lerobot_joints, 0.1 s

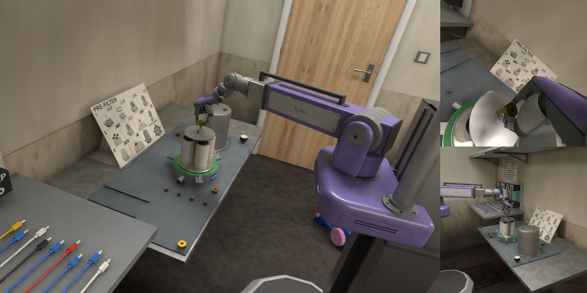R joints 32 87 58 18 -54 -31, 613 -293 976, 0 1 -100, 99 -13 0, 6, tips 15 27 122, 15 65 123, 7 33 70, -8 28 64, -17 31 56. Torso joints 706. Base. Camera 341 907 1555, 12 -86 -49, -97 -22 14
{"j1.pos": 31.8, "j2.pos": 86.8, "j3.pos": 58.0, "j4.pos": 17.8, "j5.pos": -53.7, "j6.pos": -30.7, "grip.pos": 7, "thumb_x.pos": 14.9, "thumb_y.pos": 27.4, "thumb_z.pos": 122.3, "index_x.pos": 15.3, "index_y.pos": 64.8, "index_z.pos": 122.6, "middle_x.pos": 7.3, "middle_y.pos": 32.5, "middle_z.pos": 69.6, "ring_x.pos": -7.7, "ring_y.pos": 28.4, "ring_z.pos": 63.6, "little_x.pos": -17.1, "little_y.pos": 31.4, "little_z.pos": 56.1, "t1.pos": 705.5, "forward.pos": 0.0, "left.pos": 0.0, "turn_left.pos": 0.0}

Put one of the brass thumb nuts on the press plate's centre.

{"j1.pos": 31.9, "j2.pos": 86.2, "j3.pos": 58.7, "j4.pos": 17.9, "j5.pos": -53.2, "j6.pos": -30.9, "grip.pos": 0, "thumb_x.pos": 18.2, "thumb_y.pos": 47.6, "thumb_z.pos": 115.1, "index_x.pos": 17.3, "index_y.pos": 48.8, "index_z.pos": 118.7, "middle_x.pos": 7.2, "middle_y.pos": 32.7, "middle_z.pos": 69.5, "ring_x.pos": -7.8, "ring_y.pos": 28.5, "ring_z.pos": 63.0, "little_x.pos": -16.5, "little_y.pos": 31.2, "little_z.pos": 57.4, "t1.pos": 705.6, "forward.pos": 0.0, "left.pos": 0.2, "turn_left.pos": 0.0}
